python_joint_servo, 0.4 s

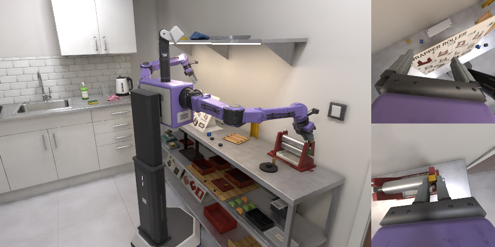R joints 100 105 79 81 76 64 -28, 430 -731 183, 55 -16 -82, -27 -96 1, 21. L joints 128 55 61 78 -29 -87 171, 611 313 353, 30 -38 -88, -78 -62 0, 94. Torso joints 821. Base. Camera -835 -1152 691, 63 70 -33, 74 -68 -2
right.servo_j([1.752, 1.839, 1.385, 1.411, 1.318, 1.116, -0.485])
right.gripper.move(0.021)
left.servo_j([2.239, 0.962, 1.061, 1.354, -0.503, -1.527, 2.989])
left.gripper.move(0.094)
torso.move(0.821)
base.move(0.000, 0.000, 0.000)

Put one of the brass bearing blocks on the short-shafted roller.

right.servo_j([1.753, 1.838, 1.369, 1.409, 1.328, 1.098, -0.482])
right.gripper.move(0.000)
